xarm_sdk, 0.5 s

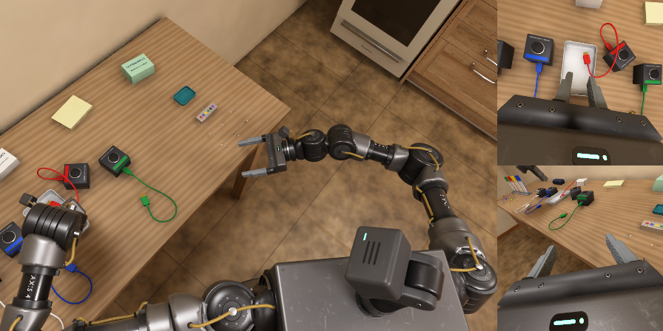R 513 143 98, 0 94 -34, 100 0 0, 92. L 356 653 128, 42 35 -84, 65 -76 0, 28. Camera -19 357 1172, 42 -19 -89, -12 -98 15
right.set_servo_cartesian([513.0, 143.3, 97.6, 179.5, -70.0, 90.3])
right.set_gripper_position(708)
left.set_servo_cartesian([355.5, 652.6, 128.1, 179.7, -32.9, 40.4])
left.set_gripper_position(218)

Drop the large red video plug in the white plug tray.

right.set_servo_cartesian([513.5, 143.2, 97.4, 179.5, -70.0, 90.3])
left.set_servo_cartesian([353.1, 650.0, 134.4, 179.8, -33.0, 40.1])
